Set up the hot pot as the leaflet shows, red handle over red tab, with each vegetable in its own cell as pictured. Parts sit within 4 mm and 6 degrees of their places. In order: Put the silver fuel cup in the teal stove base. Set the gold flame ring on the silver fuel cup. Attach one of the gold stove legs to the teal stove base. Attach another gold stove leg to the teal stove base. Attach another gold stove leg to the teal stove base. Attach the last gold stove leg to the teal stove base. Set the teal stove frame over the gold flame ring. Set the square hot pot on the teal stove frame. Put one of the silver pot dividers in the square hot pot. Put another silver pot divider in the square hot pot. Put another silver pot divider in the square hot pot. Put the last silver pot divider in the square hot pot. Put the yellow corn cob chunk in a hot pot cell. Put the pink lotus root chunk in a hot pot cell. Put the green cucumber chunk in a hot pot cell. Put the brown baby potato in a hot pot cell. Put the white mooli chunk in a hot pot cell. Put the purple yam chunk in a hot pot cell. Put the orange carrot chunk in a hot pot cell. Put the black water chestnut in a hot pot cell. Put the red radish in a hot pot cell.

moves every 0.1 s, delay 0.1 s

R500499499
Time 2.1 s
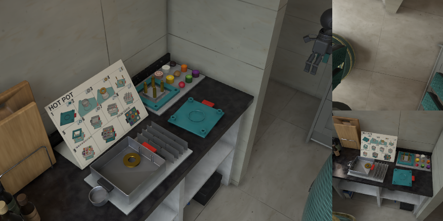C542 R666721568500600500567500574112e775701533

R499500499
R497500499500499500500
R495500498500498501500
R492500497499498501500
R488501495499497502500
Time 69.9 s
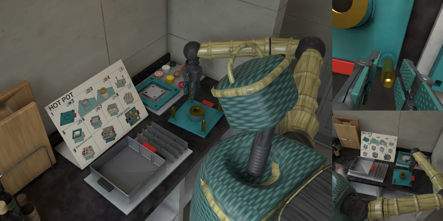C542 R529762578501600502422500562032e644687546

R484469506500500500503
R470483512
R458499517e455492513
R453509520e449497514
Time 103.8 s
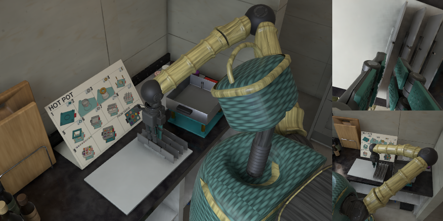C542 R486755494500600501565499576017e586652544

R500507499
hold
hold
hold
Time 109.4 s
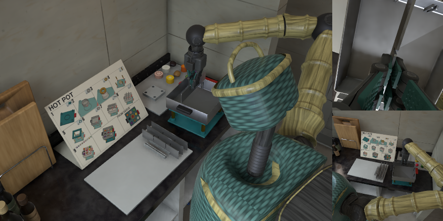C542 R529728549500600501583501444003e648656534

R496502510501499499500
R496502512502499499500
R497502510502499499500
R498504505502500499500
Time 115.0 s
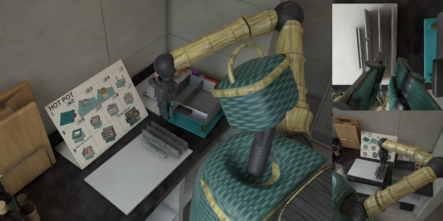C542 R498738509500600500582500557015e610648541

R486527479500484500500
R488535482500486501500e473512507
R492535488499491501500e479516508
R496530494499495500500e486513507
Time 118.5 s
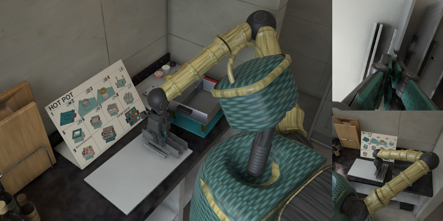C542 R491767500499600500565500576003e590659547

R503455502500502500500e520484493
R507450506500505499500e525481491
R510450509500509499500e528482490
R515454513500513500500e533485490
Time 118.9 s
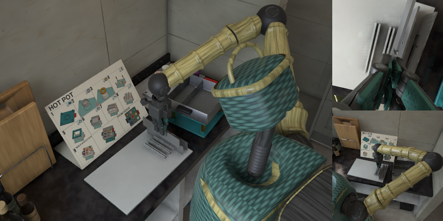C542 R493749502499600500568500573003e599652544

R519460517500516500500e536489491
R521469518500517500500e535493492
R521478519500518499500e532497493
R521485519500519499500e530500494
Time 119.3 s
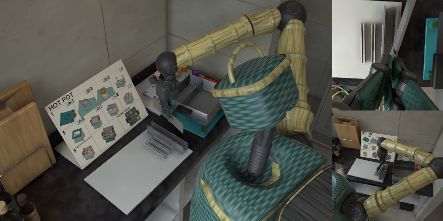C542 R501731509499600500583501556003e614647540

R522489519500519499500e529501494
R522491519500518500500e528503494
R521494519501518500500e527506495
R521497519501518499500
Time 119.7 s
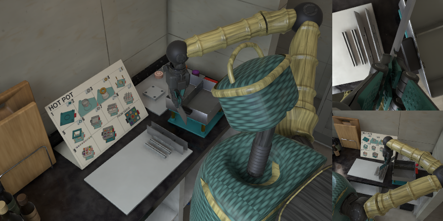C542 R511726517499600500595501531003e628648537

R522499519500518499500
R522499519500518500500
R521499519501518500500e524510496
R521499518501519499500e523511497
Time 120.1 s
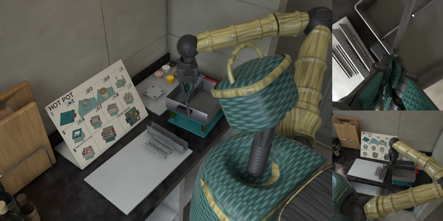C542 R522725527499600500600501500003e642653535

R521499518500518499500
R521499519500518500500
R521500519500518500500
R521500518501518499500
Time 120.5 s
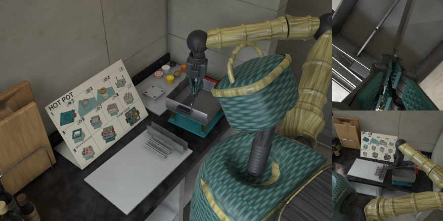C542 R530726535499600500597501475003e650656533

R519500517501517499500e518513496
R516501514500514499500
R513503511500511500500
R509505508501508500500
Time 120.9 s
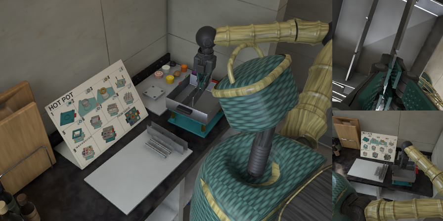C542 R539726542500600500587500451003e658662531

R505506504501504499500
R502504501500502499500
hold
hold
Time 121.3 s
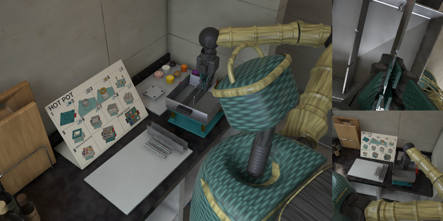C542 R542729545501600500583500444003e661664531

hold
hold
hold
R499498499
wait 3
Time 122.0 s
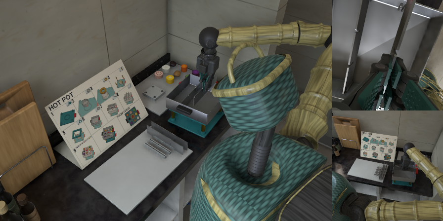C542 R542728545501600500583500444003e661664531

R500502500502499499500
R500504501504499498500
R499505501503500498500
R499506499502500499500
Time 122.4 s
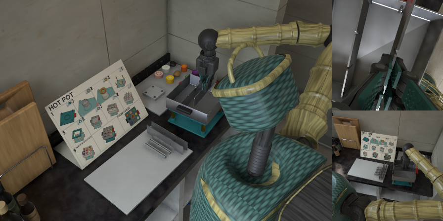C542 R542730545502600504583500445003e660663531

R499506497
R498505496
R498505498498500501500
R500506500497500502500
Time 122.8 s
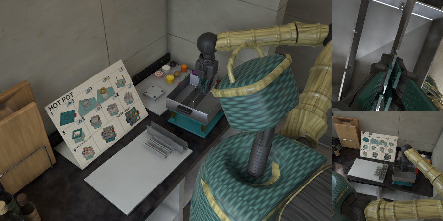C542 R541733544503600505583500445003e659663531

R501506502497500502500
R501505502498500502500
R500505500
R500505499
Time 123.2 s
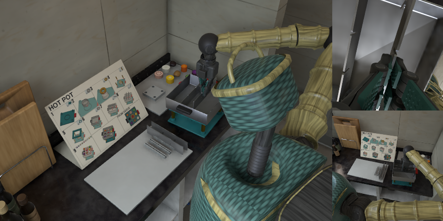C542 R542736545500600501583501445003e661666531

R500505500
R499506500e500505502
hold
hold
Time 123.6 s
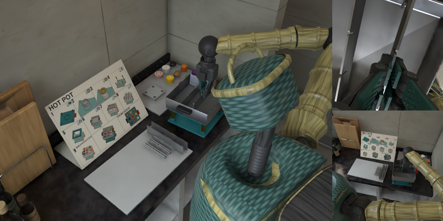C542 R542738545500600501583500444003e661667532

hold
R500505500
R500511500
R500515500
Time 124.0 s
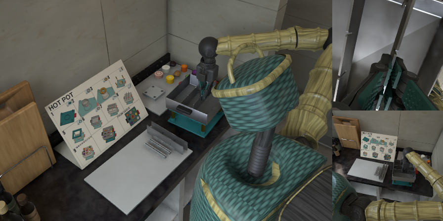C542 R542740545500600501583501445003e661667532

R499515500
R499511500
R499507499
R500504499
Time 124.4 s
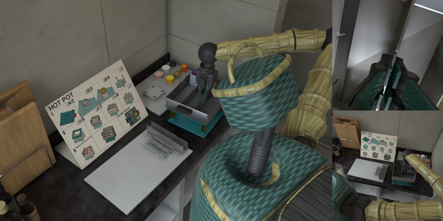C542 R542746545500600501583501445003e660669533

hold
hold
R499501500500500499510
R499501500500500499509
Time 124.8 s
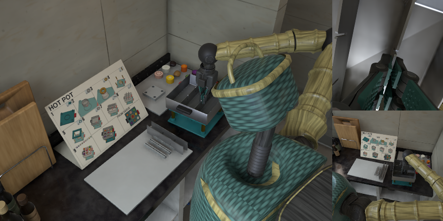C542 R542746545500600501583501445003e660669533

R500501500500500500500
R500500499
hold
hold
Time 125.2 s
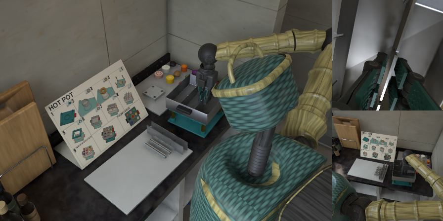C542 R542747545500600500583500445015e660669533

hold
hold
R500490500
R499480499500499500500e502497498
R496473494500496500500e499494498
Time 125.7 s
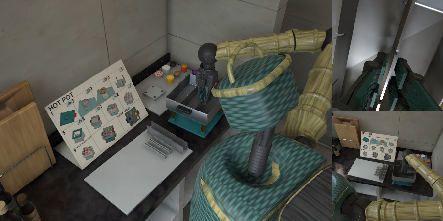C542 R542745545500600500583500445015e660668533

R493473489500492500500e495489498
R489481485500487499500e492486500
R487492482500483499500e487489503
R486498481500482500500
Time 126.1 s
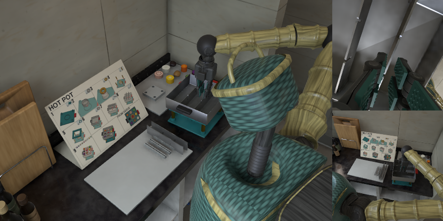C542 R539735541500600501589500455015e658664532

R486500480499482500500
R486499480499482500500
R485500480500482500500
R486500480500483500500
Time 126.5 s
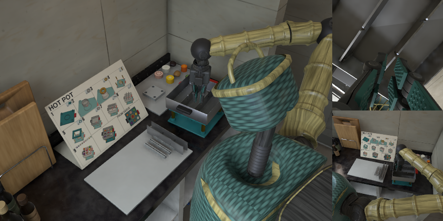C542 R532734532500600500598500482015e652660534

R486500480499483500500e485496506
R486500481499482501500e484496505
R486500481499482501500e483492503
R486499480500482500500e482493504
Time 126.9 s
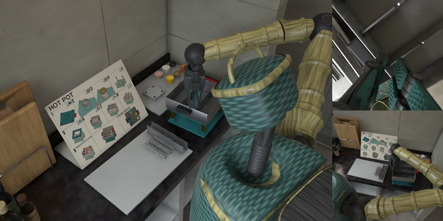C542 R526734524500600500600500509015e644656536

R486500479500482500500
R486502480500483500500
R486503481499483500500
R486505481499482500500
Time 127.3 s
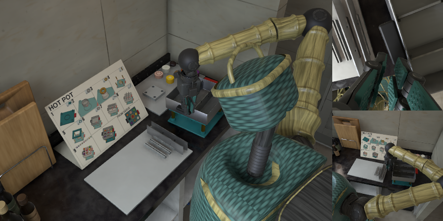C542 R520735515500600500593500536015e635652537

R486508481500482500500e479499506
R485513480500482501500
R486519481499483501500
R487527482499484500500
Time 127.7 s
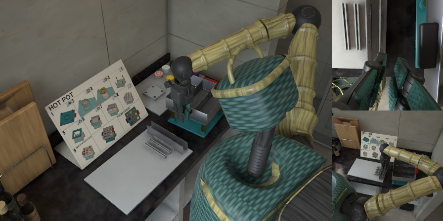C542 R513738506500600500580500560015e625651540

R489534484500486500500e472509511
R493534490500491501500e478513510
R497530495500496501500e486512508
R499522498500498500500
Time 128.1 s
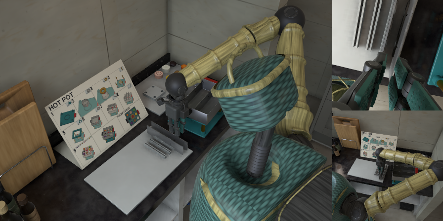C542 R508754500500600500566500575015e611655545

R499514499
R499506499
hold
hold
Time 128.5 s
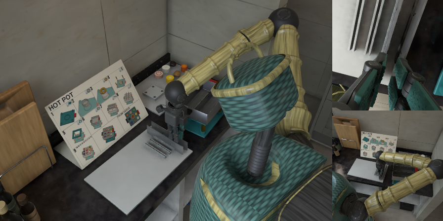C542 R508759499501600500565500576015e609656545

hold
R502505494
R503510488499500501500
R502515490
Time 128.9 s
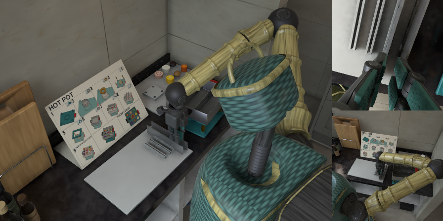C542 R509761497500600500565500576015e609656545

R501518496e492509504
R500516498e494509504
R500511499e495506502
R500505499e498503501
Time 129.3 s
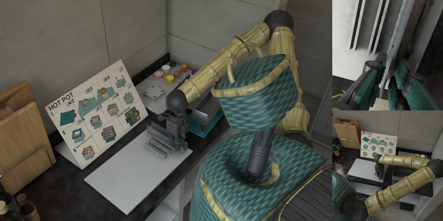C542 R509768495500600499565501576015e606659547

hold
R500500500
R500500500500500500485
hold
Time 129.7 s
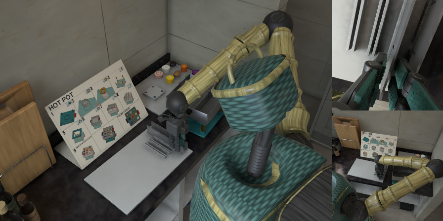C542 R509769495500600499565501576015e606660547

hold
hold
hold
hold
R500489500
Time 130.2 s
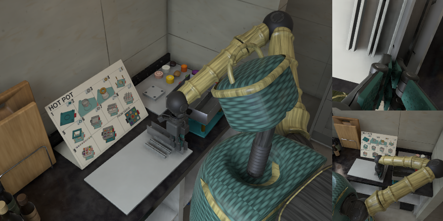C542 R509769495500600499565501576003e606660547

R500477500
R501463501e516485492
R503453503501500500500e522484490
R506449507e528485489
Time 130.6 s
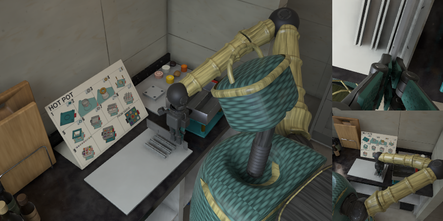C542 R510757496500600499565501576003e610656545

R510449512500499500500e533489488
R515453519e539495489
R521458525500498500500e544502489
R526466530e546510490
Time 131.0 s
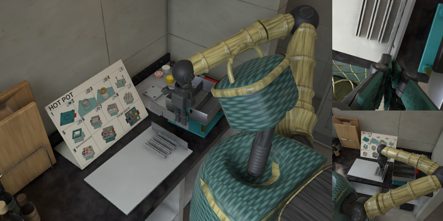C542 R515735502499600499564501577003e625651540

R529474535501498499500e546518493
R532484539501497499500
R534493541501497499500
R535497541501497500500
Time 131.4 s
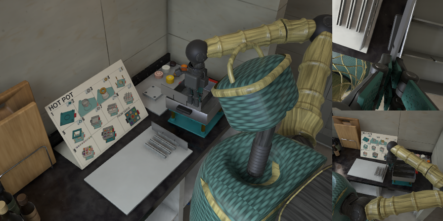C542 R529726518499600499561501579003e646659537

R535499541501498500500e539532491
R534500541501498499500e534533492
R532501539501497499500
R527502533
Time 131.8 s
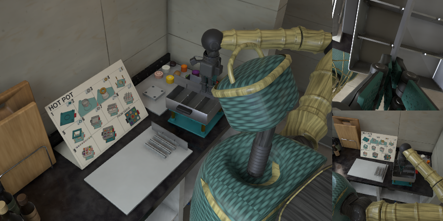C542 R544725536499600499558501582003e663673533

R522504526501498500500
R515506517
R508507510
R503504504
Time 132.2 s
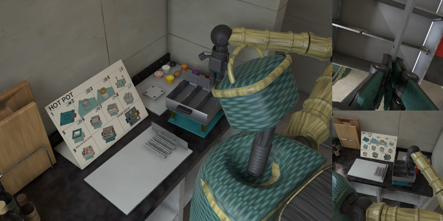C542 R553727546499600499556501583003e672681529

R500501501
hold
hold
R500503499502500502500
R500507499503500504500
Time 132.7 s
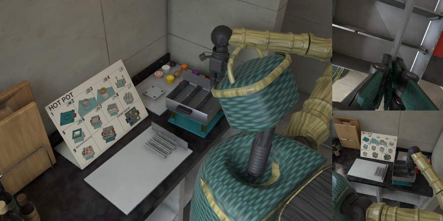C542 R554728547500600499556501583003e672682529

R499508500503500504500
R500508500
R501507498501500501500
R503505497
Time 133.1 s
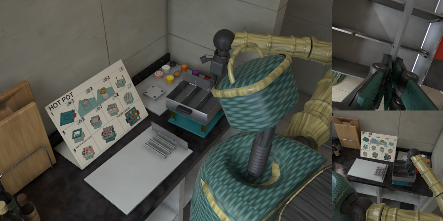C542 R554732547496600503556500583003e675685528

R502504498500500499500
R499504500498500497500
R498505501498500497500
R498506501499500498500
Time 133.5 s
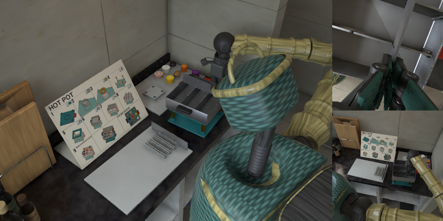C542 R554735547498600502556500583003e674686528

R499509500
R499510500500500500500
R499509499
R499508499
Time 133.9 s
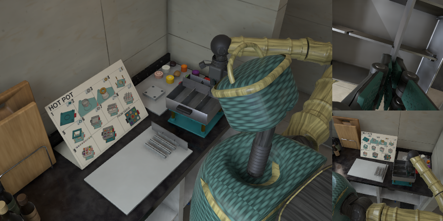C542 R554739547500600500556500583003e673685529

R499507499
R499506500
R499505500
R499504500
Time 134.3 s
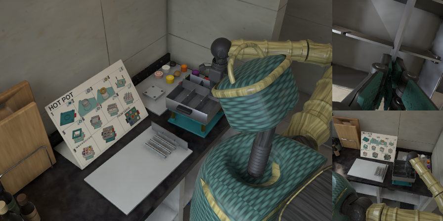C542 R554742547499600502556499583003e674686529

hold
hold
R498503500499499498510
R498503500499499499509
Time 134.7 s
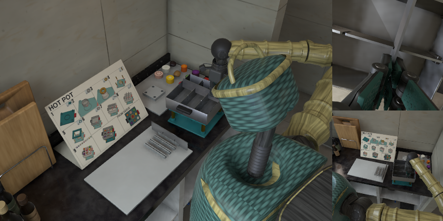C542 R554742547499600501556500583003e674686529

hold
R501499500
hold
hold
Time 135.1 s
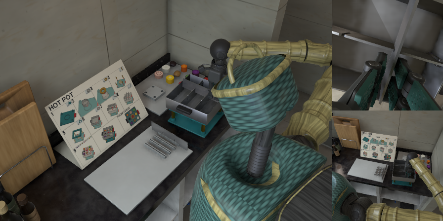C542 R554743547499600501555500583015e673686530

hold
R500489500
R499479498
R490473489500501499500e491487504
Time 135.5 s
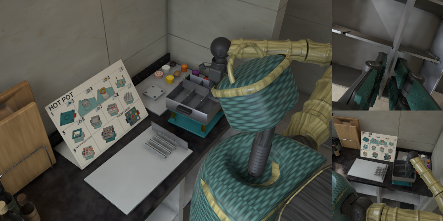C542 R554738547499600500555500583015e673685529

R481473479500502499500
R471482470500502500500
R465492464499503500500
R463498461499503500500
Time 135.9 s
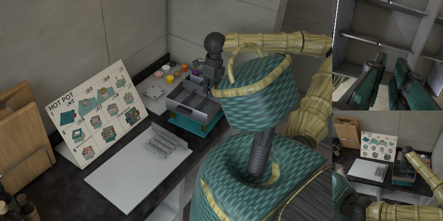C542 R544730537500600501558500582015e666677532

R463501461500503500500e460469511
R464504461500503500500e458475512
R464509461499503500500
R465519464499503501500
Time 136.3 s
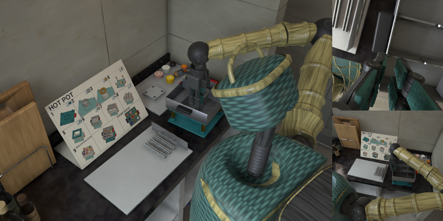C542 R526732518501600501562499579015e643660538

R469528468499503501500
R476537475499502501500e460498512
R483542483499501501500e468508513
R490540489e478510511
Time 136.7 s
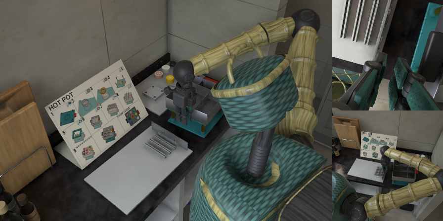C542 R515745507501600500564499577015e628655542

R495533494e485510508
R498524497e492509506
R499516499
R500508500
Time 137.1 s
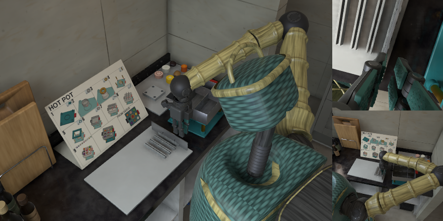C542 R513758505501600499564500577015e619659545

R501502500
hold
hold
R501505493500501500500
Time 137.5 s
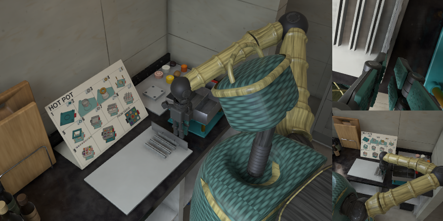C542 R513759505500600499564500577015e619660546

R503510487
R502515490
R501518495e493508504
R500516498e496509505
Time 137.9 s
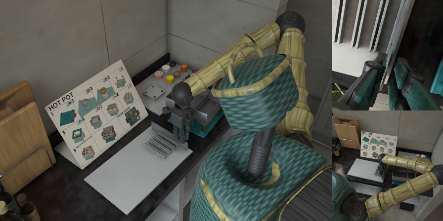C542 R514764501500600500565500576015e617660546

R500511499
R500506499
hold
hold
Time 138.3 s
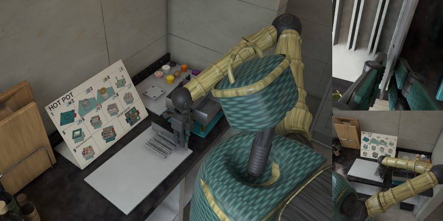C542 R514769501500600499565500576015e615663548

R500499500500500500485
hold
hold
hold
